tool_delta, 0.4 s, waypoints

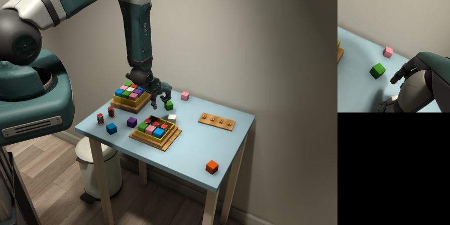R -21 660 969, -7 99 16, 76 -6 65, 26, tips 15 18 124, 15 75 126, 6 44 74. Base. Camera 743, 1 59 81, 100 -2 0

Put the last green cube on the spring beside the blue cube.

R524579520496527533500t500500500i500500500m500500500 B500500500
